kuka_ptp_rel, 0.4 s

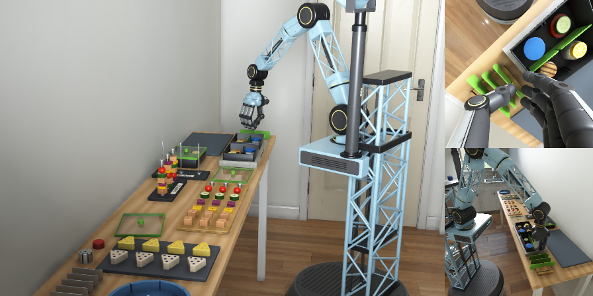R joints 13 24 3 111 7 44 -91, 654 -80 981, 3 10 -99, 25 96 11, 8, tips 0 -17 176, 30 15 178, 0 15 178, -30 15 178. Torso joints 477. Base. Camera -1099 2315 1688, 61 -75 -27, -77 -63 0

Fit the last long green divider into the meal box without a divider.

PTP_REL {A1 9.68, A2 7.20, A3 6.61, A4 -11.43, A5 -4.63, A6 8.67, A7 -31.22}
GRIP(8.5)
